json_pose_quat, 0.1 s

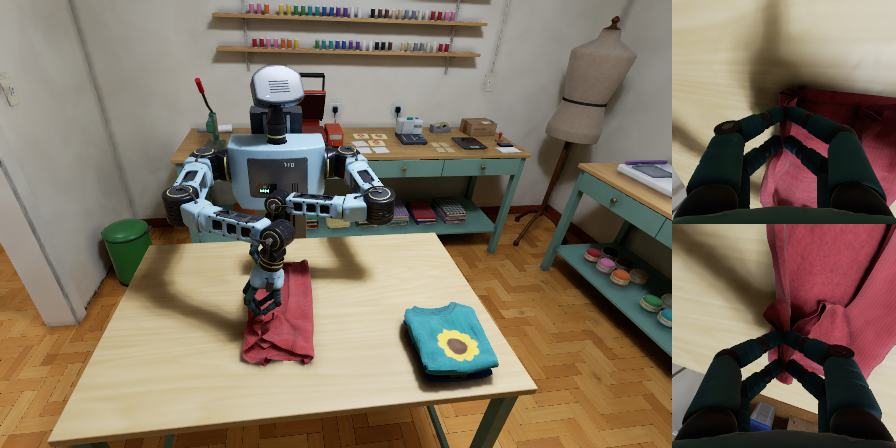R 535 -60 96, 7 -27 -96, -12 96 -27, 0, tips 18 -8 129, 19 6 128, -19 8 129, -19 -8 129. L 269 -66 50, 2 -29 -96, 1 96 -29, 0, tips 19 10 129, 19 -6 129, -19 -9 129, -19 7 129. Base. Camera 1242 20 788, -84 14 -53, 14 99 4
{"right": {"position": [0.535, -0.060, 0.096], "rotation": [0.027, -0.062, 0.988, -0.136], "gripper": 0.000, "thumb": [0.018, -0.008, 0.129], "index": [0.019, 0.006, 0.128], "middle": [-0.019, 0.008, 0.129], "ring": [-0.019, -0.008, 0.129]}, "left": {"position": [0.269, -0.066, 0.050], "rotation": [0.009, 0.002, 0.989, -0.144], "gripper": 0.000, "thumb": [0.019, 0.010, 0.129], "index": [0.019, -0.006, 0.129], "middle": [-0.019, -0.009, 0.129], "ring": [-0.019, 0.007, 0.129]}, "base": [0.000, 0.000, 0.000]}

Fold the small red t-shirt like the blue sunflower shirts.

{"right": {"position": [0.534, -0.027, 0.089], "rotation": [0.035, -0.142, 0.975, -0.166], "thumb": [0.018, 0.013, 0.116], "index": [0.019, -0.025, 0.105], "middle": [-0.019, -0.025, 0.105], "ring": [-0.019, 0.025, 0.105]}, "left": {"position": [0.269, -0.051, 0.046], "rotation": [0.015, -0.002, 0.984, -0.179], "thumb": [0.019, -0.012, 0.116], "index": [0.019, 0.026, 0.105], "middle": [-0.019, 0.026, 0.104], "ring": [-0.019, -0.026, 0.105]}}
